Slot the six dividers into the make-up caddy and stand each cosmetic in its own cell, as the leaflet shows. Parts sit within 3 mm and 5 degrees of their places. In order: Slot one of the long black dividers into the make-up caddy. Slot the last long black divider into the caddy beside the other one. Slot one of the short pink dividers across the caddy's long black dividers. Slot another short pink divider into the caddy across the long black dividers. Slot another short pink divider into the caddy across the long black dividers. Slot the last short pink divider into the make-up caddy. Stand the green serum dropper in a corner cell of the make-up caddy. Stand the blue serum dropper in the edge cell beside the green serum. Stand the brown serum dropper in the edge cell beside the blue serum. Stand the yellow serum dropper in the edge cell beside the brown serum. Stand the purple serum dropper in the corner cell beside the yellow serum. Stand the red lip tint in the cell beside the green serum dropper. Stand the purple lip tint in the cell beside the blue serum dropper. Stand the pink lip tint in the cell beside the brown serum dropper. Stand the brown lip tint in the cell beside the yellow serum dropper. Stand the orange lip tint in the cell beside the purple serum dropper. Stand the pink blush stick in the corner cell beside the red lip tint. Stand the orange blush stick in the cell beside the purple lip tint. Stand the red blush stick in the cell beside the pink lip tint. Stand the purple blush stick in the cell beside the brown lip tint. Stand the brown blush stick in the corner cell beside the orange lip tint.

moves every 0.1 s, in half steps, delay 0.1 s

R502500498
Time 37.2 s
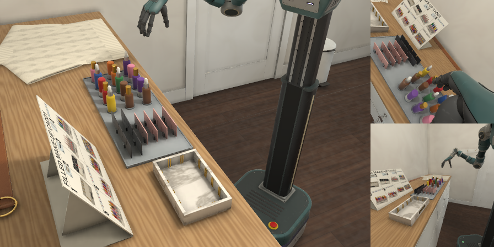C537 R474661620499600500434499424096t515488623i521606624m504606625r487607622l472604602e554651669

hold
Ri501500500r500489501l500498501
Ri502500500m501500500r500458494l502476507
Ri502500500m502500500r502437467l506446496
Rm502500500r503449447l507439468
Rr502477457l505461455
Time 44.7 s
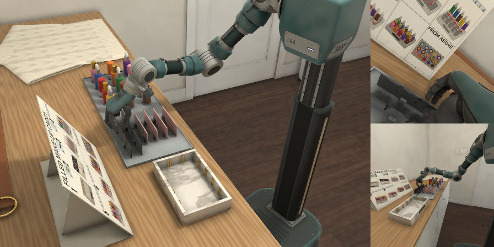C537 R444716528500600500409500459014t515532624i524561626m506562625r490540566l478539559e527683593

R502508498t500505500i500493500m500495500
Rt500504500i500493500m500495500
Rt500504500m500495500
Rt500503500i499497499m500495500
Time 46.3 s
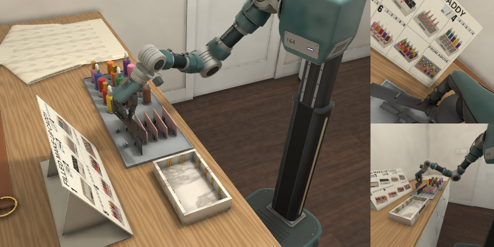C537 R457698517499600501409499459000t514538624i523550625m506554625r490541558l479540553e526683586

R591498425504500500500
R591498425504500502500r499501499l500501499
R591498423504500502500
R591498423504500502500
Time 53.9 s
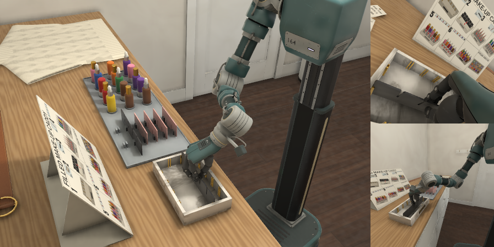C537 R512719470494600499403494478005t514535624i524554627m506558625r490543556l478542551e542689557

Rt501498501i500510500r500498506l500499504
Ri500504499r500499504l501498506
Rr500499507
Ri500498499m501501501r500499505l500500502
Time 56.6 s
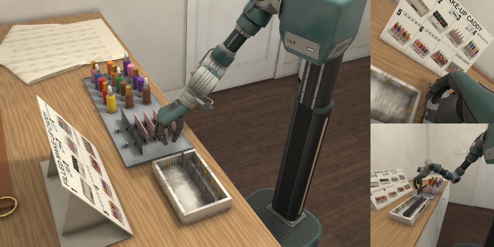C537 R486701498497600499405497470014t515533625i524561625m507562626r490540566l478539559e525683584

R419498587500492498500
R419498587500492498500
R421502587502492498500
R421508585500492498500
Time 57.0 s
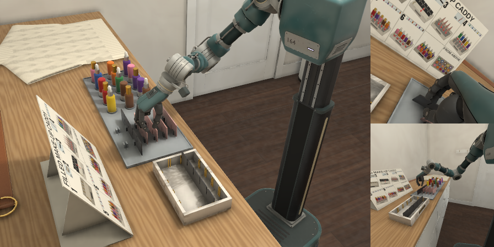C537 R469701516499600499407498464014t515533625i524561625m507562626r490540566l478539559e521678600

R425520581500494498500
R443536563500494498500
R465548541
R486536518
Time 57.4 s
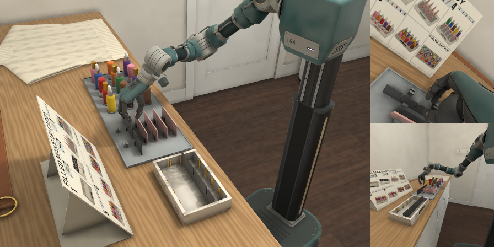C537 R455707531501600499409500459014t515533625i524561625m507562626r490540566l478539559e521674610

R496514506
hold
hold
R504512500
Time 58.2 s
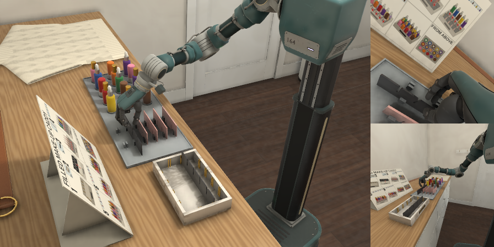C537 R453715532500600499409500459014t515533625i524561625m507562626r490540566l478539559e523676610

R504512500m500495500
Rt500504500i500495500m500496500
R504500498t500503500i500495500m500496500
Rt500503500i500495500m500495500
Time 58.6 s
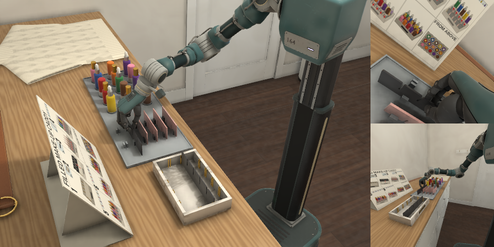C537 R453717532500600499409499459002t515539624i524556625m507556625r490540566l478539559e524676610

Rt500501500i500499500m500499500
R502500500t501506498i499498499m499498499r500500499
R502486500t501511496i499497498m499497497r500500497l501500497
R502460500i499496498
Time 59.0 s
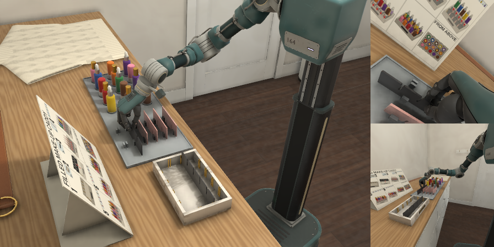C537 R453717532500600499409499459000t515540624i524554626m506554626r490540566l478539559e524676610

R506430494i499495498m500495498r500500497e478478504
R514408484r500500497l501501498
R531414462502500500500l501501498
R551440433504500500500t501508497r500500497l500500498
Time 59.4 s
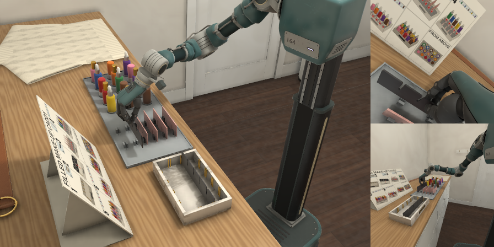C537 R455703530499600499409499459000t515541624i524554625m507554625r490540562l479540555e519673609

R569472411504500500500r500500497l500500498
R576488401504500502500
R578496401504500502500r500501497l500501498
R576500403506500502500
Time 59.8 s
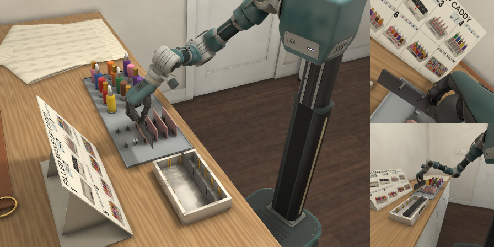C537 R468698512499600502409500459000t515540624i524554625m507554625r490540559l479540553e519677593

R576500403506500502500
R576500403504500502500r499501499l500501499
R576498403504500502500e513506408
R576498403504500502500e516500406
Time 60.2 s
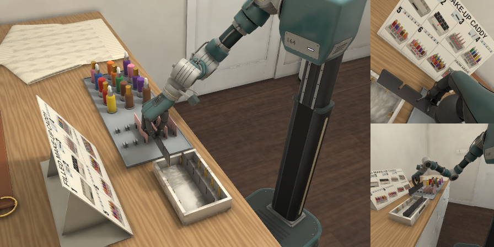C537 R482698493498600505409500459000t515540624i524554625m507554625r490541557l478542551e522680574

R576498403504500502500r500502499e522496404
R578500403504500502500e530496404
R569508413e531494418
R555524433502500502500
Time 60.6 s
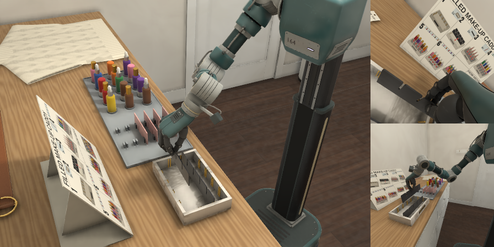C537 R497699473497600509409500459000t515540624i524554625m507554625r490543556l478542551e527679555

R535526459
R516516482
hold
hold
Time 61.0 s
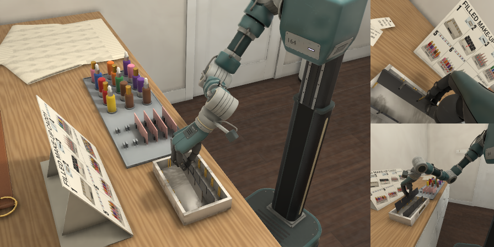C537 R502703465496599509409500459000t515540624i524554625m507554625r490543556l478542551e530679550

hold
R504512500500498506500
R506522500500496512500
R504520500500496512500
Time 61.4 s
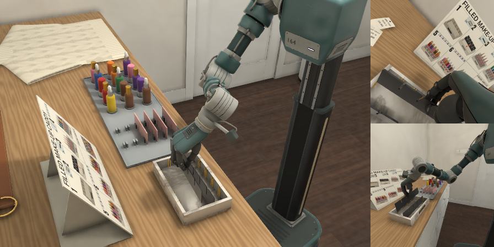C537 R502704465494599509409498459000t515540624i524554625m507554625r490543556l478542551e530680552

R498508498
R494504496
R494502494
R500502496
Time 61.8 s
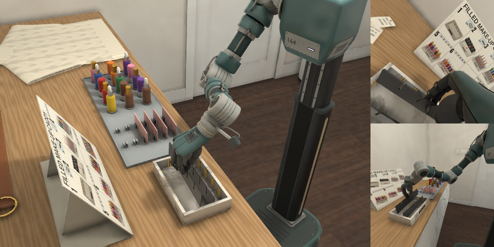C537 R501706465490599509410495457000t515540624i524554625m507554625r490543556l478542551e530680552

R506502500
R512502502
R512500502
R506502500
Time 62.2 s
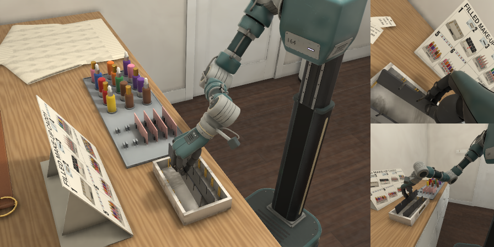C537 R502707465490599509410494457000t515540624i524554625m507554625r490543556l478542551e531681552

R500504498
R498508498498500498500
R502510500496500498500
R502508502496500498500
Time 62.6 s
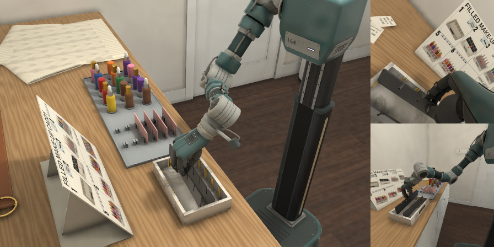C537 R502708465491599508410495458000t515540624i524554625m507554625r490543556l478542551e531681553

hold
hold
hold
R506502500496502500500
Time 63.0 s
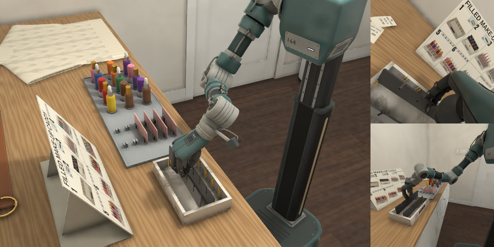C537 R502709465491599507410495458000t515540624i524554625m507554625r490543556l478542551e531682553

R506504500494502500500
R504506500
R502504498496500498500
R500504498496496498500
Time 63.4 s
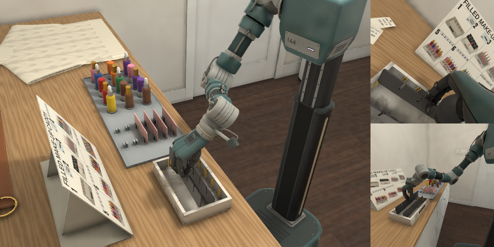C537 R502710465492600504409494459000t515540624i524554625m507554625r490543556l478542551e532682555

R498502498496494498500t502508498i499496499m499495497
hold
R504502500498500500500
R510502502498504500500
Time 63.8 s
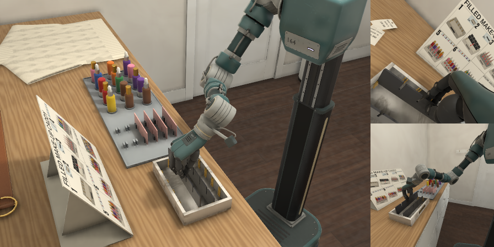C537 R501710465493600502410494457000t515540624i524554625m506554625r490543556l478542551e531683556

R510502502498506500500
R506502500
R502504498498498500500
R500506498
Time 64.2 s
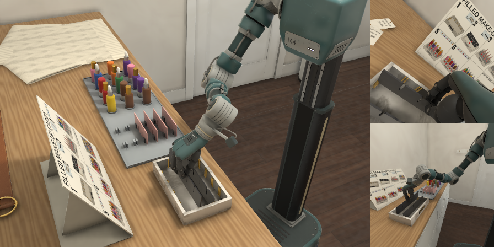C537 R502711466493600501409494459000t514540624i524553625m506554625r490543556l478542551e532683557

R502506500
hold
hold
hold
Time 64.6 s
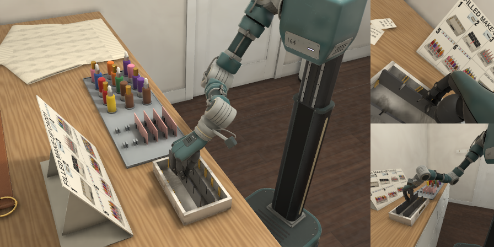C537 R502712466493600500409494458000t515540624i524554625m506554625r490543556l478542551e532684557

R502512500500500496500
R500526500500500494500
R500528500500500494500
R502522498
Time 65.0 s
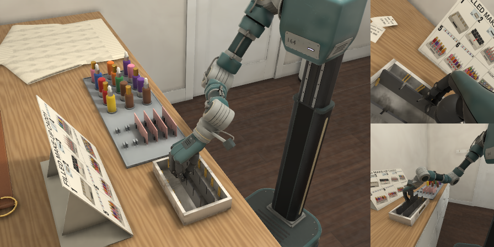C537 R501716466496600500409497458000t515540624i524554626m506554625r490543556l478542551e533684558

R502514500
R504512500
hold
hold
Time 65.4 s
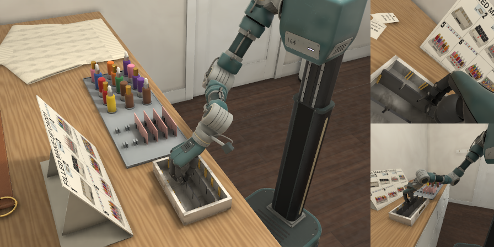C537 R501718466497600500409497458000t515540624i524554626m506554625r490543556l478542551e533685558

Rt501507498i499497499m500497499
Rt500502500i500499500m500499500
Rt500499500i500501500m500501500
Rt500499500i500501500
Rt500498500i500502500m500502500
Rt500498500i500503500m500503500
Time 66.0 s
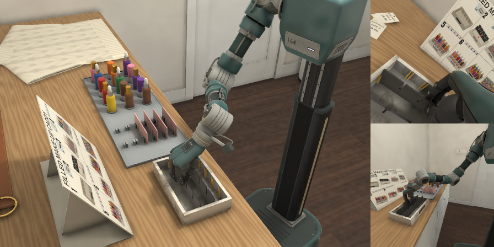C537 R501718465497600500409497458002t514538625i524555626m506555625r490543556l478542551e533685558

Rt500494500i500506500m500506500r500499501l500499501
Rr500499502l500500503
Rt501496500r500498506l500499504
Rr500499504l501497504
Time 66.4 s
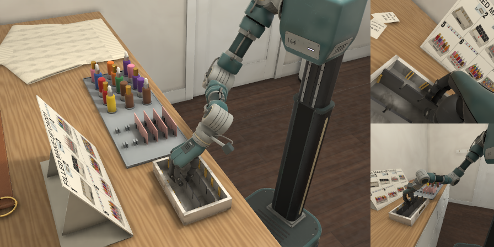C537 R501718466497600500409497458013t514532625i524561626m506561625r490542559l478541554e533685558

Rr500499506l501498505
Rr500499505
hold
Rl500500502
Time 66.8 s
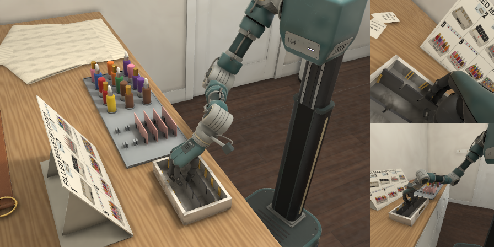C537 R501718466497600500409497458014t515532625i524561626m506561625r490540566l478539559e533685558

Rr500500501
hold
R502484500e488494498
R500454504
R488442526
R467454561
